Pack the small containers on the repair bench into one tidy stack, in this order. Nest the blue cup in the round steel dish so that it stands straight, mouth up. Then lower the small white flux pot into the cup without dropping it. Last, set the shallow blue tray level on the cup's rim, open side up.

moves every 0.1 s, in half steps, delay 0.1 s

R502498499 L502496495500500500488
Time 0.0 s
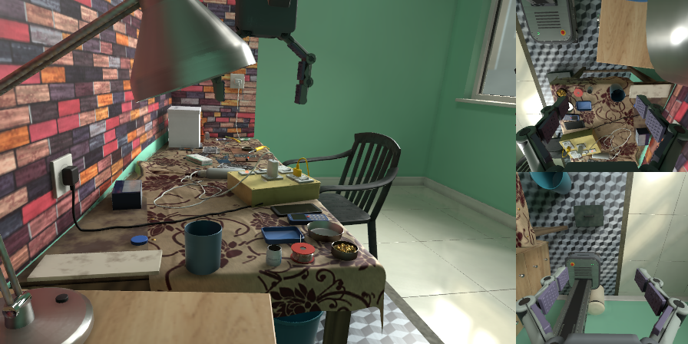C516 R665520449500600500598500518106e680474369 L502508380500600500402500482106e505413307

L496492499499504503500e510554480
L491490511496510501500
L491488524494516502500
L487486536492524501500
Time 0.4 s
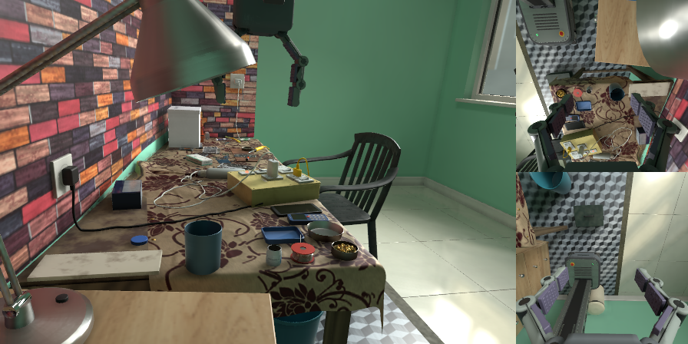C516 R665520449500600500598500518106e680474370 L500508381500600499401499485094e507421305

L480484547491532503500
R504500499 L473480556487538505500
L470480559487540505500
L467478558485540505500
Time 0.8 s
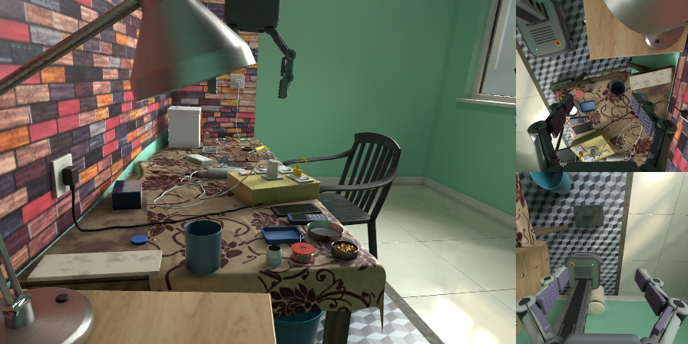C516 R664520449500600500598500518106e679474370 L497505388498600494400498501094e516447312

L464478555487540505500
L458476550487542505500
L455476547487542505500
L450476545485542505500
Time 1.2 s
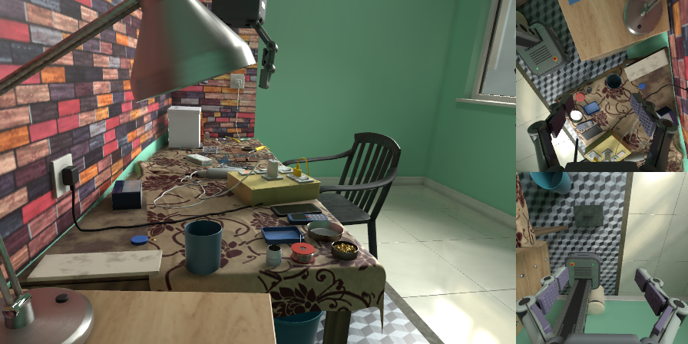C516 R665520449500600500598500518106e680474369 L490502398495599487403498526094e524455331

L449478543487540505500
L452478538487536506500
L458480531489532506500
L472484518493522504500
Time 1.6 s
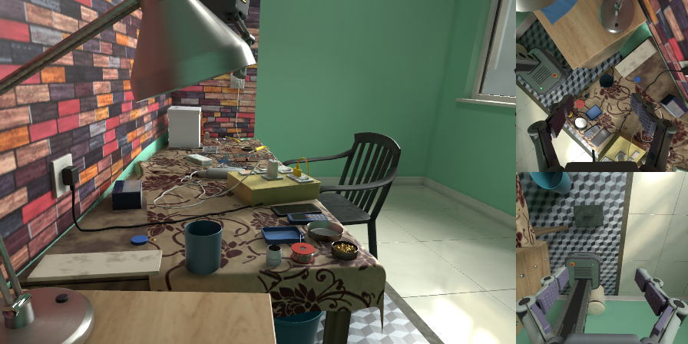C516 R665520449500600500598500518106e680474369 L480499407489597480413500550094e528452347

L487490506497512503500
hold
hold
hold
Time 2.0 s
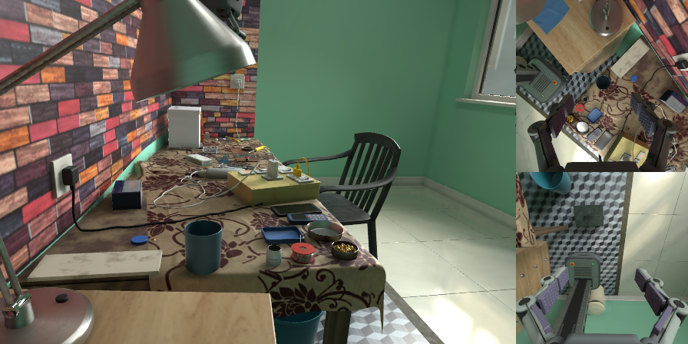C516 R665520449500600500598500518106e680474369 L477497409486597478417501556094e529449353

hold
L502498499
hold
R503504497 L503502497
R503512497e499512504 L503510497e502512506
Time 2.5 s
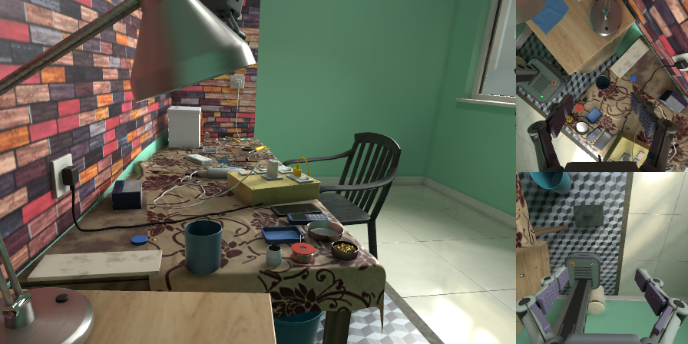C516 R665520449500600500598500518106e680474369 L477497409486597478417500556094e529449353

R503524497e499524504 L503522497e502524506
R502536499e499538504 L503534497e502536506
R502544499e499544504 L504542499e502544506
R502554499e499548504 L504552499e502550506
